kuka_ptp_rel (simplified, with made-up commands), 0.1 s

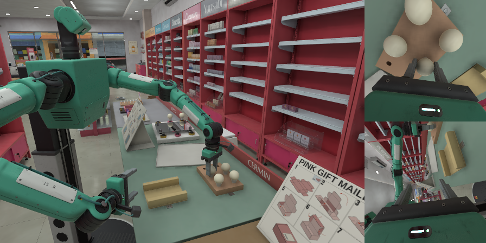R joints 58 86 -101 105 3 56 -46, 412 -351 182, 22 96 -16, 0 -16 -99, 74. L joints 79 -4 -113 44 99 -67 12, 701 -48 59, -1 -1 -100, -61 -80 1, 44. Torso joints 752. Base. Camera 646 -1005 618, -8 95 -30, 100 8 -2

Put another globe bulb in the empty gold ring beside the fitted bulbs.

L: PTP_REL {A1 0.89, A2 0.63, A3 0.33, A4 1.49, A5 -0.07, A6 -0.48, A7 0.71}
L: GRIP(39.1)
